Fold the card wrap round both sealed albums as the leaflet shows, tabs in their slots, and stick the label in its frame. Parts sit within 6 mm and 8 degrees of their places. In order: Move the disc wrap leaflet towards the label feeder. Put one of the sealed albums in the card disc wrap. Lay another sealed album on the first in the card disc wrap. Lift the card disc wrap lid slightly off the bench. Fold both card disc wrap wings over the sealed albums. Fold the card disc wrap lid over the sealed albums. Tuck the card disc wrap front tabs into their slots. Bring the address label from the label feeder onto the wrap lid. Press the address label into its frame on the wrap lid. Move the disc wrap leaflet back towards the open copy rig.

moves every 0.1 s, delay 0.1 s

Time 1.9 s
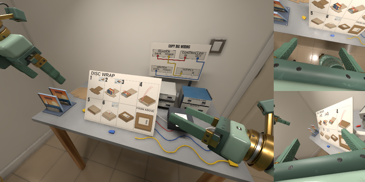C532 R532552305430507571568539563110e607598227 L431536325512590541595501469110e379504248 E525533

hold
R500496499 L500497499
R500489499e496492499 L499490498e500489497
R499482498501500500500e494484496 L499482498e499478495
R499476497e495479496 L499475497501500500500e500473496
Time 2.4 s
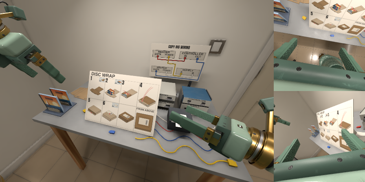C533 R533551306430506571568539563110e607599228 L431536326513590542595501469110e379504248 E525533

R499474499e496477500 L500474498e501473497
R500477501e497477499 L500477501e500474499
R500480501e497479496 L500480501e500476500
R500480499e497479496 L500480500e500476500
